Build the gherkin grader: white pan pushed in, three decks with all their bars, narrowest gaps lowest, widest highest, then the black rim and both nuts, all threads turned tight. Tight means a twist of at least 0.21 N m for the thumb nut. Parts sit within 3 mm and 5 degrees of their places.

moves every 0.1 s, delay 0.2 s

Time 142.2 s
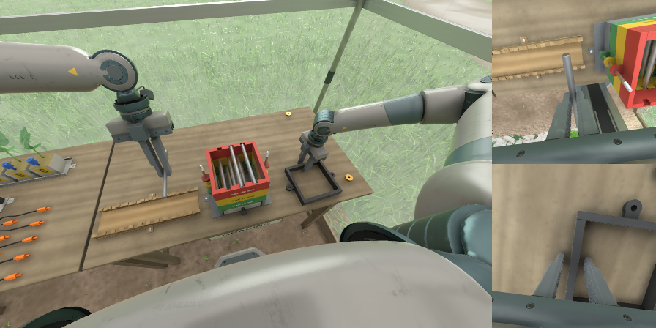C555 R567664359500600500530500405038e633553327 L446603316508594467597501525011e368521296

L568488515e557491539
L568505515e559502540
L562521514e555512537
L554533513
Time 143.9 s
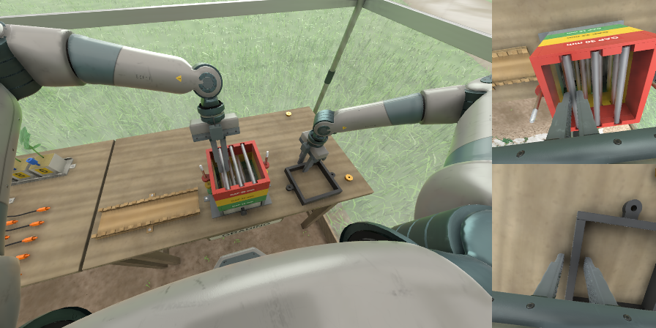C555 R567664359500600500530500405038e633553327 L482616324508594467597500525011e400528318

hold
R499497499 L498497498
R499492499 L498483498e499489497
R498482499 L496469500e497481494
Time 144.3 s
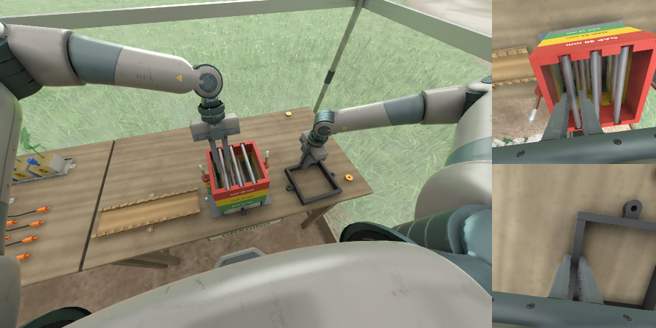C555 R567664359500600500530500404013e633553326 L482616325508594467597500525019e400528318

R495464498 L481466509e488482490
R492446497 L463473519e476490486
R487433497 L446484527e467498483
R484427496 L438492532
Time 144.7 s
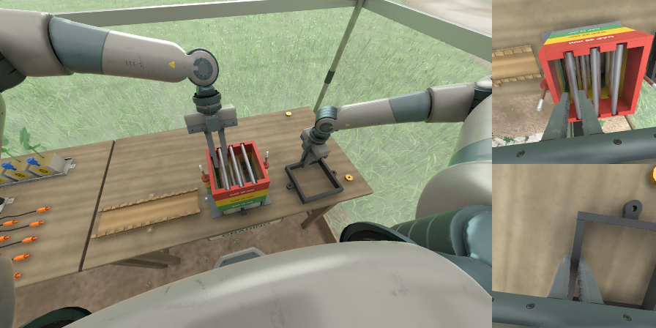C555 R566655359499600501530501404013e635550325 L477607327508594467597500525019e395523315

R483426496e497470500 L434496533
R484426496e498469499 L434498533
R484426496499500500500e495469501 L434499533
R483426496e492470503 L433499533
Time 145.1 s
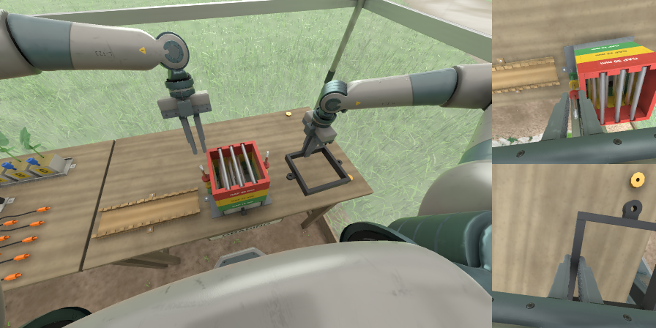C555 R562632358500600501530501405013e636541323 L458605338509594467597500525019e385525310

R479427495e488468506 L433499533
R473431494e481466511 L432499533
R460442493499501500500e470467520 L432500533
R448455491e458467528 L434500532
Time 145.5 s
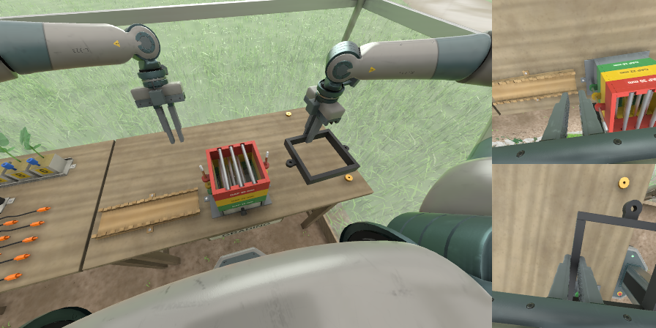C555 R555609357499600501530501404013e633531324 L437605349509594467597500525019e378527306

R437471489e447470535 L442500528
R430482488500501500500e440475538 L453500523
R427490487e434479538 L469499515
R426494487500501500500e431482536
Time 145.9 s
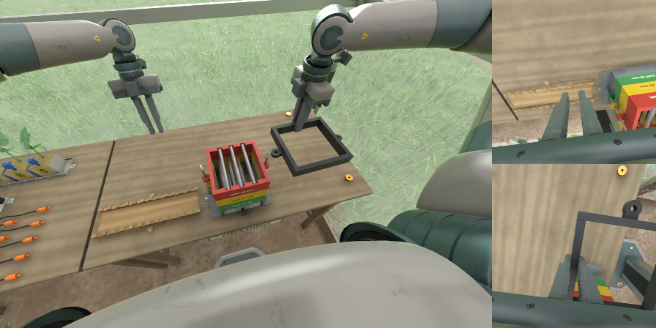C555 R538598355500600500528500404013e620520333 L418605359509594466597500525019e376530304

R426496487499501501500e428483532
R426497488499502501500
R425498488
R427499488
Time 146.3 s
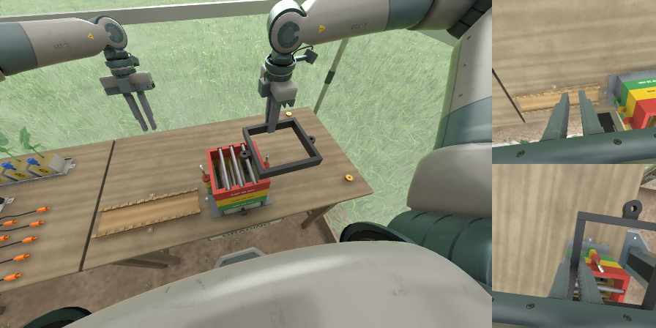C555 R517597352500600500527500404013e603515342 L414605361509594467597500525019e376530304

R433504488500501500500
R442509490e439503514
R461513493e458504509
R480513495
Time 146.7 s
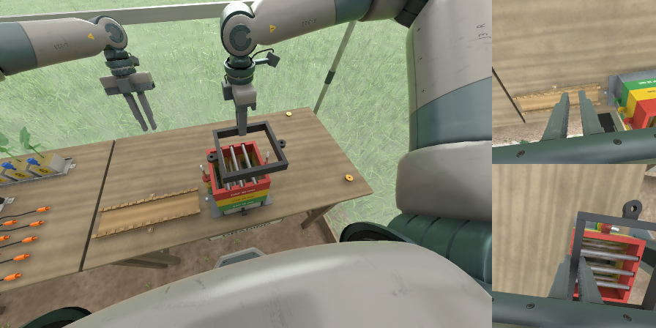C555 R492598348500600500525500403013e575512350 L414605361508594467597500525019e376530304

R493509497499500501500
R500504498
R501501499
hold
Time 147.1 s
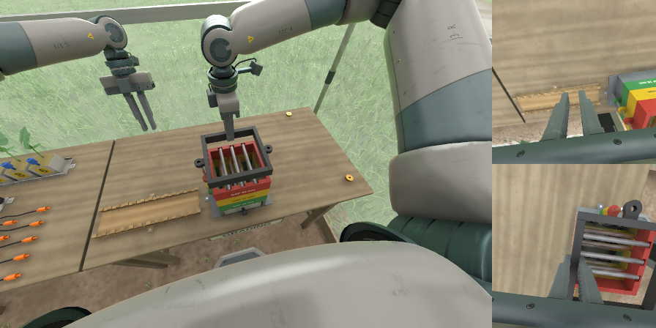C555 R487601347500600500525500403013e570513351 L414605361508594467597500525019e376530304

hold
hold
hold
hold
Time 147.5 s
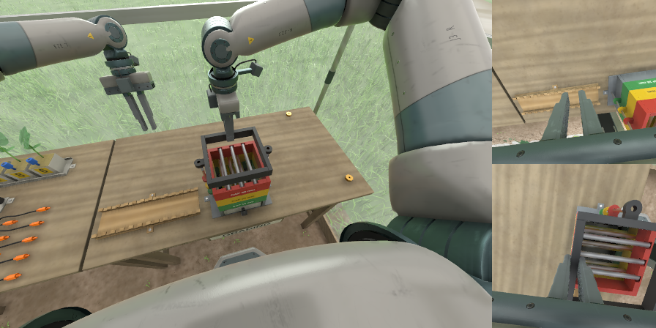C555 R487602347500600500525500403013e570514351 L414605361508594467597500525019e376530304

R502498499
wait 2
R501499498
R501499498
hold
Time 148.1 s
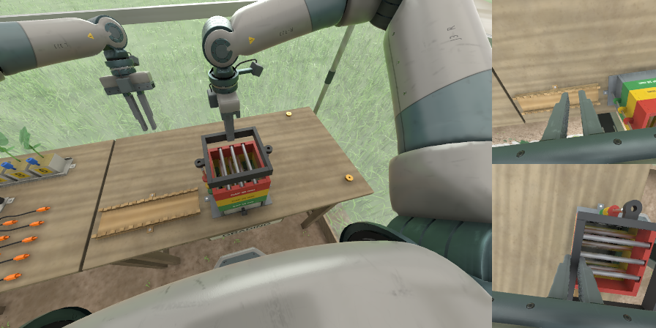C555 R487602347500600500525500403013e570514351 L414605361508594467597500525019e376530304

hold
R502502499
R502506499
R502513499499500500500
R502518499
R501522498
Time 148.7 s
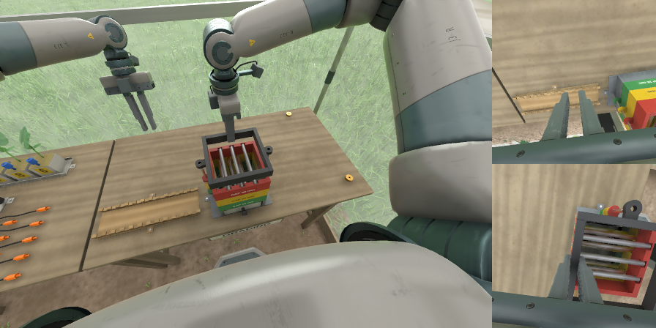C555 R488603347500600500525500403013e570514352 L414605361508594467597500525019e376530305

R501523498
R501516498
hold
hold
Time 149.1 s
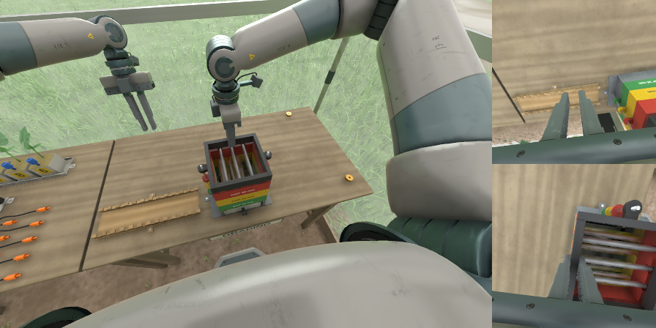C555 R488610347500600499525500403013e570518353 L414605361508594467597500525019e376530304

hold
hold
hold
R500500499500500500515
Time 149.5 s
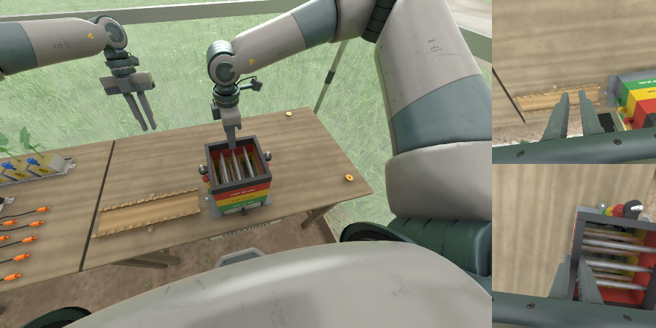C555 R488611347500600500525500403013e569520354 L414605361508594467597500525019e376530305

hold
hold
hold
R501489499
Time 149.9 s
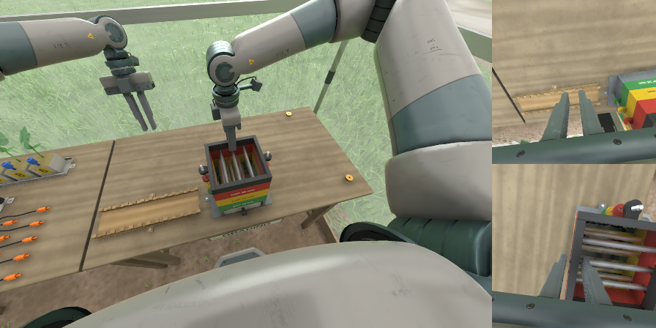C555 R488612347500600500525500403028e569520354 L414605361508594467597500525019e376530305

R501470499
R501458508500499500500e506479493
R503458524500498500500e506482493
R509472540501494499500
R521493550502489498500
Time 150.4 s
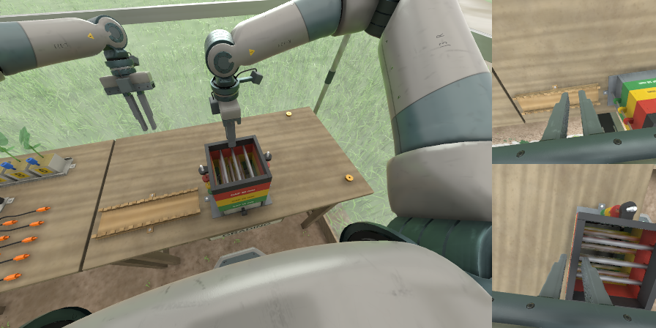C555 R488603349500600500526500403028e571514352 L414605361508594467597500525019e376530305

R531511554503484498500
R540523554504482497500
R543528552505481497500
R544530551505481497500
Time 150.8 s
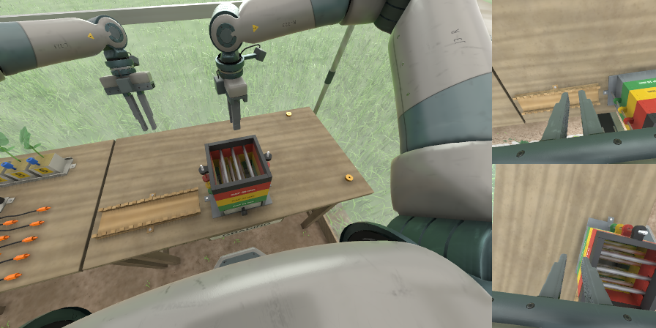C555 R493600362501600501535500406028e575516352 L414605361509594467597500525019e377530305

R544531551505480497500e522523501
R543530552505480497500
R543531552505480496500
R543530551505481496500
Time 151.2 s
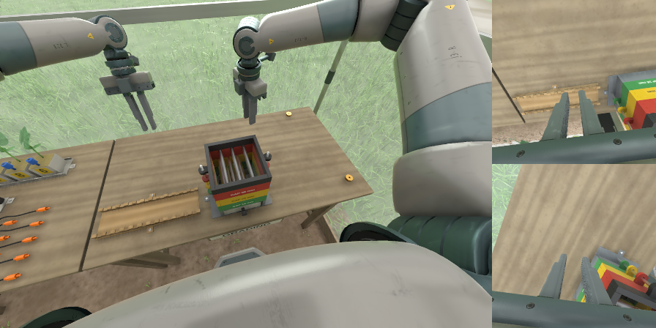C555 R507611381504600506556503417028e586526352 L414605361508594467597500525019e376530304

R543531551505481496500
R543530551505481497500
R543530551505480497500
R543530551505480497500
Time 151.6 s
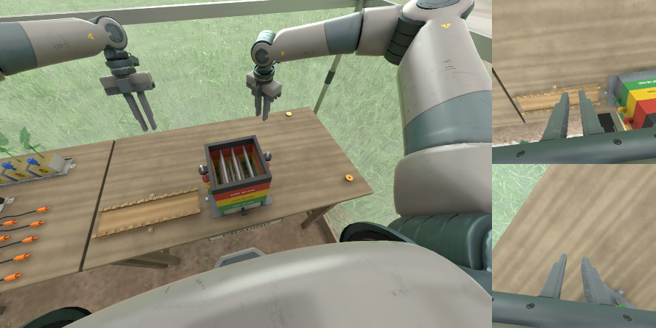C555 R519620396505599511571504430028e590531352 L414605361508594467597500525019e376530304

R543530551505480497500e506524501
R542530551505480497500e502523502
R542530552505481497500
R542530551505481497500
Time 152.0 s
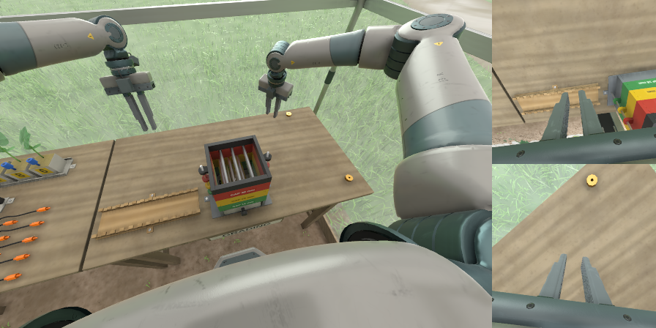C555 R533630413505598517585505447028e594539351 L414605361508594467597500525019e376530304

R542530551505481497500
R542529551505480496500
R541529551505480496500
R541529551505480496500
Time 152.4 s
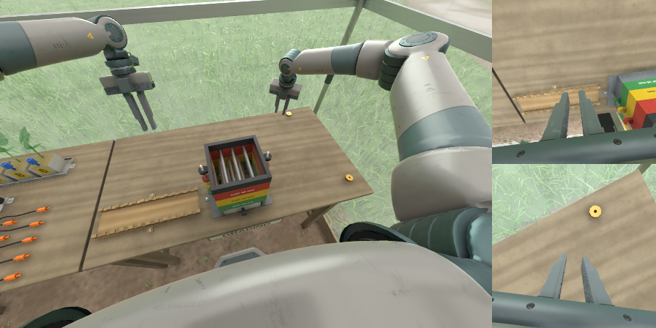C555 R546640429504598522594504467028e595546351 L414605361508594467597500525019e376530304

R537527547505482497500
R531523540504485498500
R523517528504489498500
R512509515
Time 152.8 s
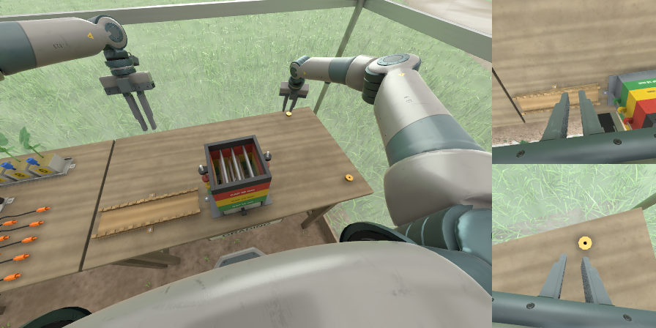C555 R561651448502596527600501490028e588560353 L414605361508594467597500525019e376530304

R504503506
hold
hold
hold
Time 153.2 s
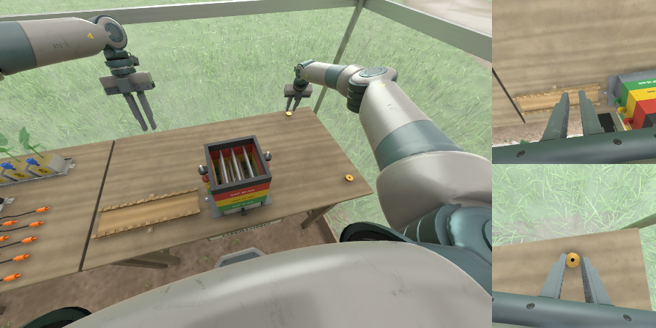C555 R565654454501596529600500498028e584564354 L414605361508594467597500525019e376530304

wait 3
R499497497
R498497497
hold
R499498497
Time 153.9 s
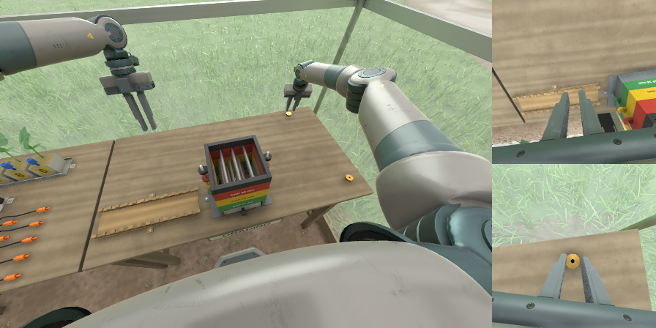C555 R565654454501596530600500498028e584564354 L414605361508594467597500525019e376530304

hold
hold
hold
R500508497500500500522
R500518497
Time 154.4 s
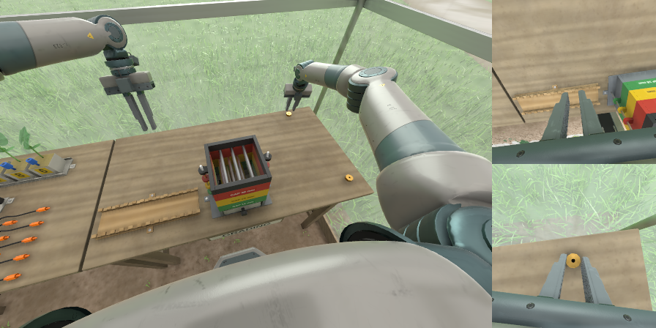C555 R565654454501596530600500498028e585564354 L414605361508594467597500525019e376530304

R499524497
R499522498500500501500
R499515498
hold
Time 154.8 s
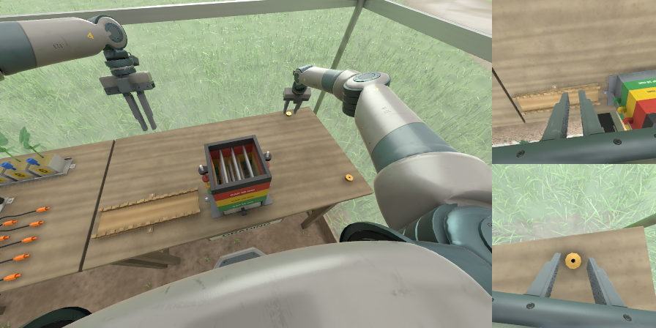C555 R565660453501596529600500498050e583567354 L414605361508594467597500525019e376530304

hold
L500499498
hold
hold
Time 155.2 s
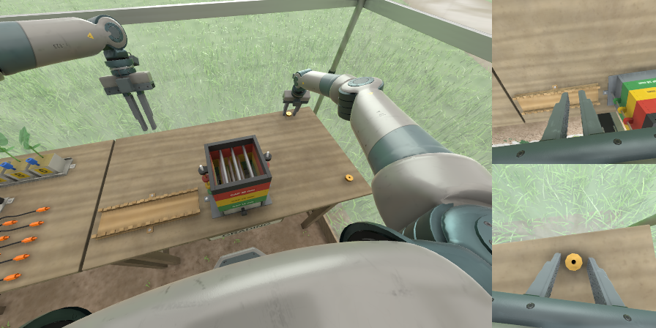C555 R565663454500596529600501498050e581570354 L414605361508594467597500525019e376530304

R499498497500500499460
R499498497500500500460
R499498497500500500464
hold
R500494498
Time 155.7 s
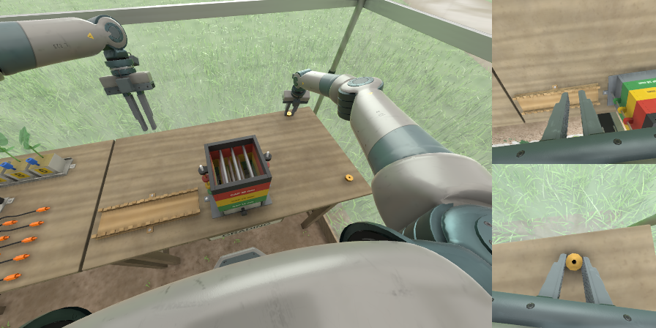C555 R565663453500596529600501498030e581570354 L414605361508594467597500525019e376530304

R500487498
R495478493500502500500
R487471483500504500500
R480466474500507500500
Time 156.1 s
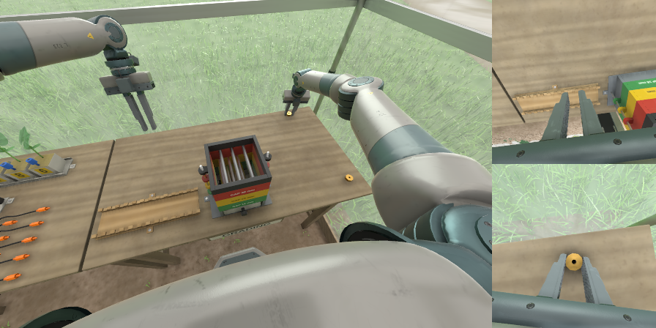C555 R565661453500596529600501497030e582568354 L414605361508594467597500525019e376530304

R471464463500509500500
R465464454500512500500e520460497
R460464448499513500500e514460498
R457464445499515500500e506463498
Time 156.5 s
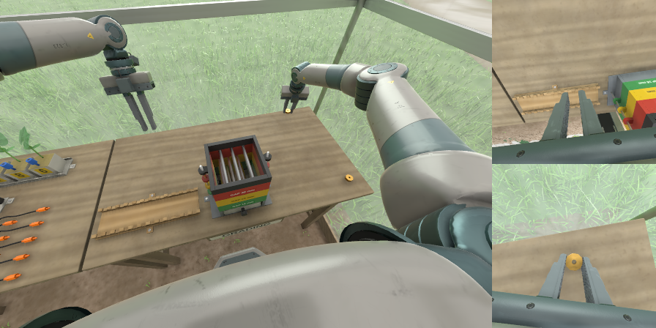C555 R559653447502596529600500491030e590559353 L414605361508594467597500525019e376530304

R456464444499515500500e499467500
R456464445499515500500e495469500
R456464445499515500500
R457464445499515500500
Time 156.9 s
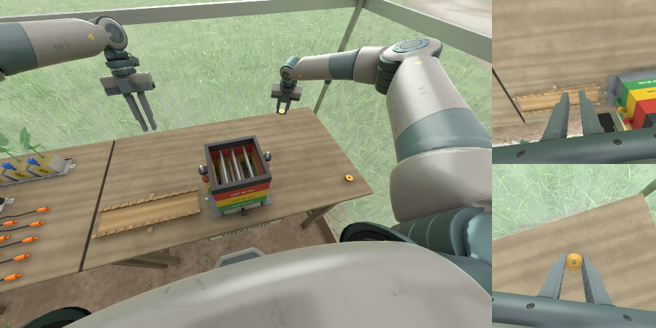C555 R546642431507596529597500476030e595546352 L414605361508594467597500525019e376530304

R456464444499515500500
R456464445499515500500
R455464445499515500500
R455464445499515500500
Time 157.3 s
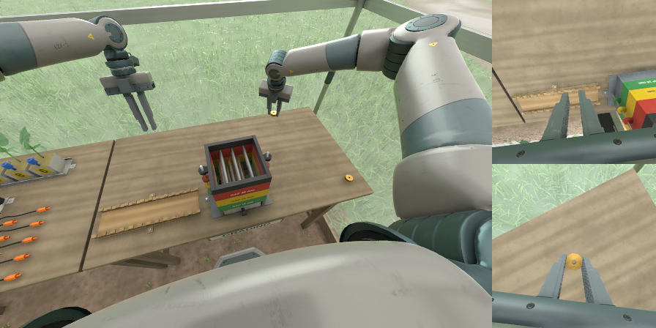C555 R533631414511596527592500461030e593537352 L414605361508594467597500525019e376530304

R455464445500515500500e466474504
R456464445500515500500e463472503
R456464444499515500500
R456464444499515500500
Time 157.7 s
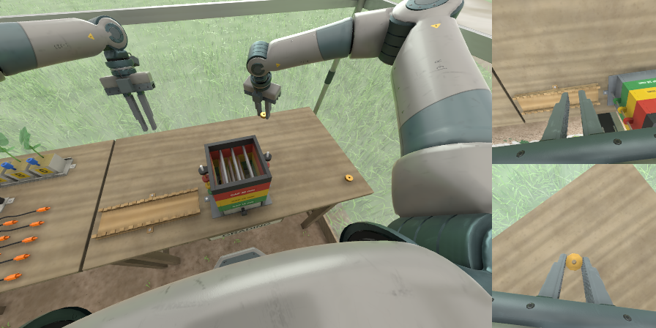C555 R519620397515596525584500446030e585529353 L414605361508594467597500525019e376530304

R455464444499515500500
R456465444499515500500
R456467443499515500500
R457470442499515500500
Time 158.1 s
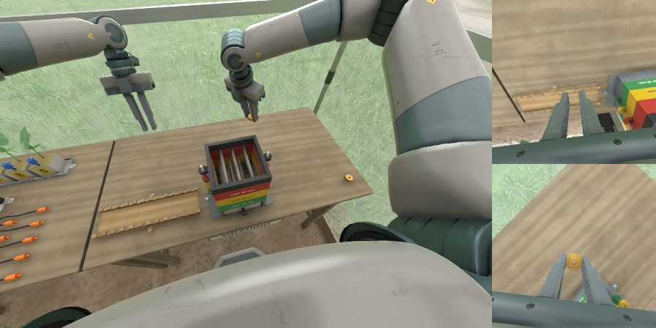C555 R505608380519596522574500433030e573520353 L414605361508594467597500525019e376530304

R458476439500515500500e448479493
R459481436500514500500
R460488434500514500500
R461492432499514500500
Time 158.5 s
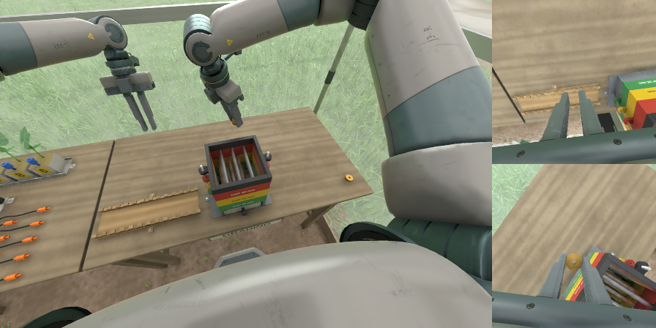C555 R489598360523596518560500420030e553511351 L414605361508594467597500525019e376530304

R462496431499515500500
R463497431499514500500e444492485
R466502436500513500500
R470508443500512500500
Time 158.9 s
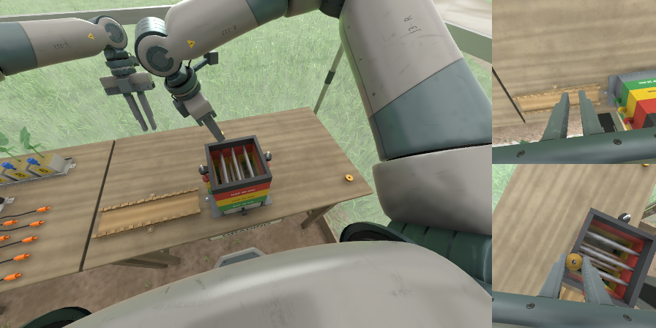C555 R476596338526596514547500412030e536507347 L414605361508594467597500525019e376530305

R480513459
R489514477499505501500
R497511490
hold
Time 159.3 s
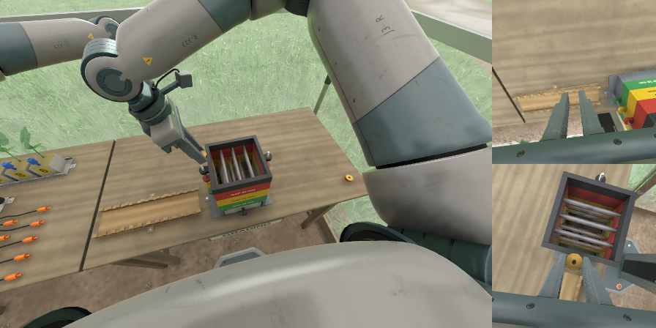C555 R467598322528595511536500407030e523507344 L414605361509594467597500525019e377530305

hold
hold
hold
hold
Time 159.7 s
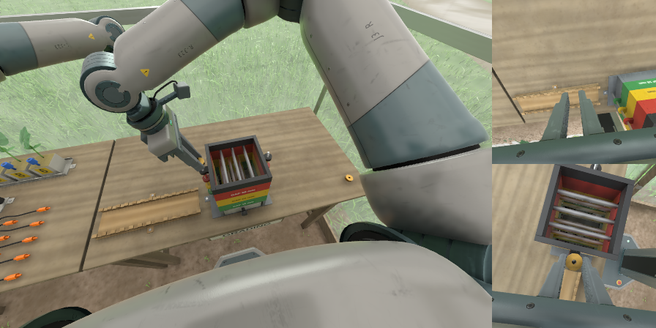C555 R466601321527596510535500406030e522508344 L414605361508594467597500525019e377530305

hold
R503500501
hold
hold
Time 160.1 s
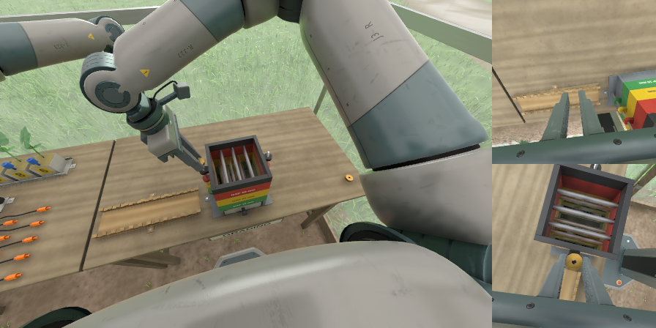C555 R466601321527596510535500406030e522508344 L414605361509594467597500525019e377530305

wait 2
R503502500501500500500
R503504500
R503508500
R502510499
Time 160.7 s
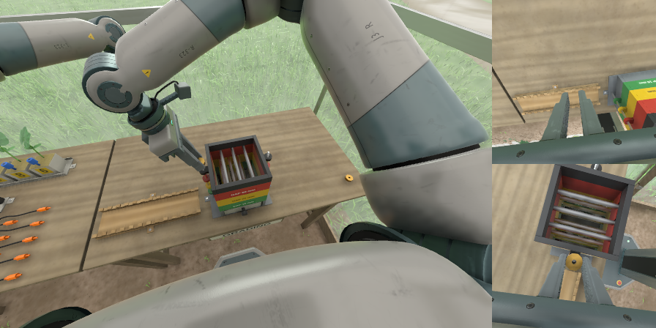C555 R467601321527596510535500406030e523509344 L414605361509594467597500525019e377530305

R502511499500502500500
R502510499500505500500
R502508499500510500500
R502505499500514500500
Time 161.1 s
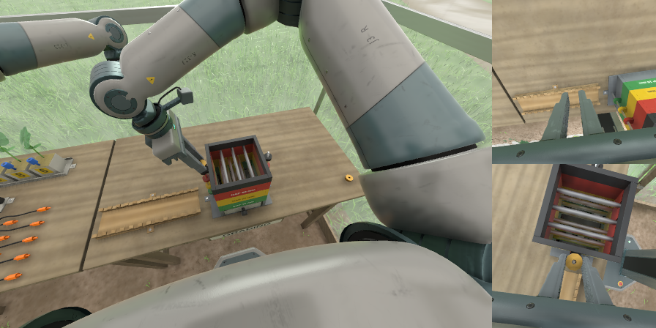C555 R467605321527596510534500406030e522511345 L414605361509594467597500525019e377530305

R502503499500515500500
R502501499500513500500
R502501499500509500500
hold
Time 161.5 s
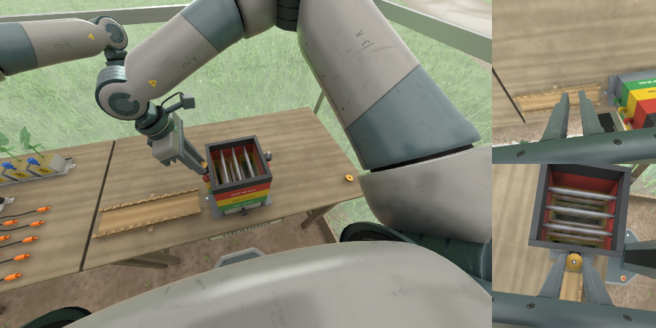C555 R467606321529596506520500402030e522512345 L414605361509594467597500525019e377530305

hold
hold
hold
R502502499500500500510 L501499499500500500521
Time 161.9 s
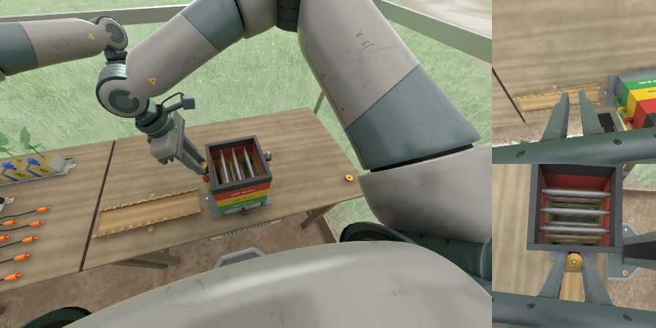C555 R467606321529596504515500401030e522512345 L414605361508594467597500525019e377530305

hold
R502501500
hold
R502491499 L506498496501497500500
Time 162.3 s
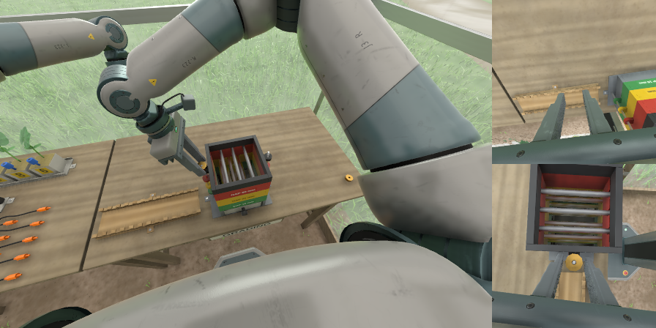C555 R467607321529596504515500401040e522512345 L414605361509594467597500525040e377530305

R502478499 L513497490501491501500
R512469502e517480497 L520495484501485502500
R530467508500500502500 L525494480502480503500
R548472514500500504500 L528494478502477503500
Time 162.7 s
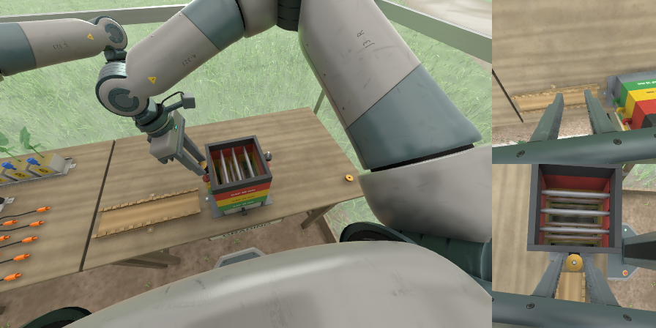C555 R467604321529596504515500401040e524509344 L416605359510594468595500530040e375529303

R561478518499500506500 L530494478502476503500
R568484521499500506500 L531494478501476503500
R569486521499499506500 L530494478501476503500e493487489
R570489520499499506500e590502501 L529495477501475502500e494486489
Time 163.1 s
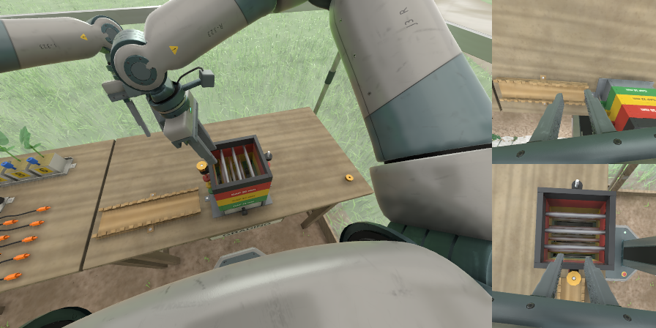C555 R482595326525597504515500401040e546504348 L425603353514595473585503552040e371525299

R570494518499499505500e591507497 L528495476502475502500
R570502516499500505500e591515494 L529494476502476502500
R570511513499500505500e589522490 L529494477502476503500
R569521510499500505500e586529487 L528494478501476503500
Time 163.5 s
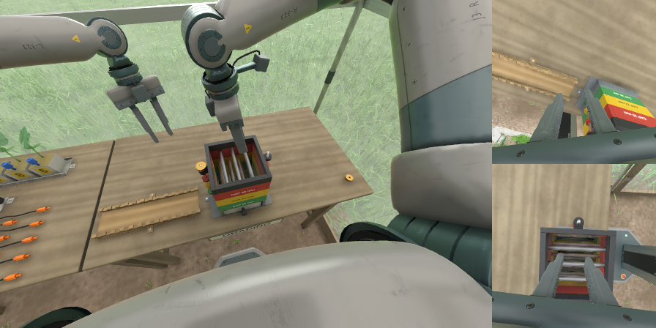C555 R503592333518598503516500401040e576505347 L433602346517596479568504573040e369520295

R567528507499500505500e582534483 L528494478501476502500
R565534505499500505500e579537478 L528494477501476502500
R563536503499499505500 L527495477501475502500
R563537503499499505500 L527495477502475503500
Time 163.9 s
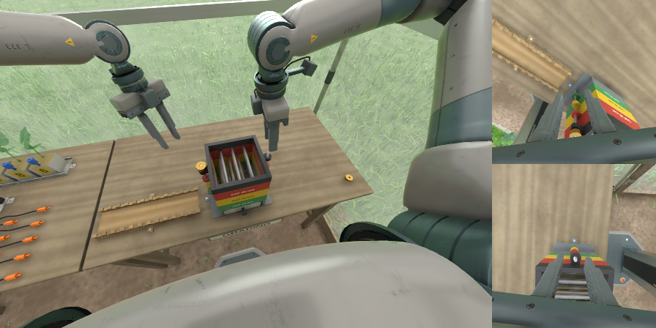C555 R525599336511599502516500401040e603515342 L442600339518597486546504589040e369514292

R563537503499499505500 L527495477502476503500
R563537503500500504500 L527494477502476503500
R563537503500500504500e566541448 L527495477501476503500
R563537503500500504500e560538443 L526495477501476502500
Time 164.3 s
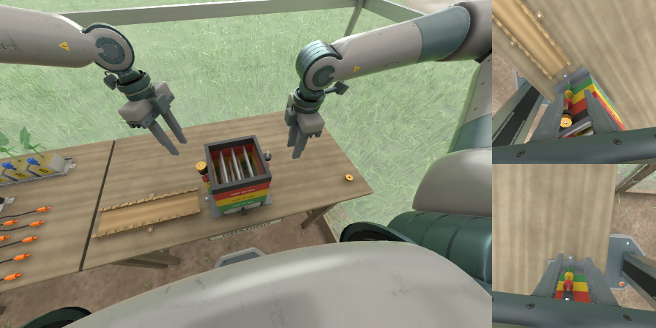C555 R545611338505600500517500401040e628529330 L451599333518598493520503598040e372507291

R563537503499500505500e554537439 L526495477502476502500
R563537503499500505500 L525498477502476502500
R562537504500500505500 L524501477501478502500
R563537503500500504500 L519507482501483502500
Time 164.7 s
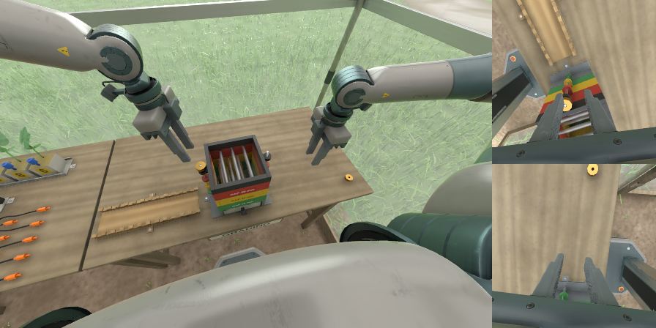C555 R565623340499600499517500401040e646542310 L459598326516599500493501600040e379497292

R563537503500500504500 L510514490e519493509
R562537504500500504500 L502521496e511503510
R562537503500499504500 L499526499e507512513
R562536503500499504500 L498524499e504512512
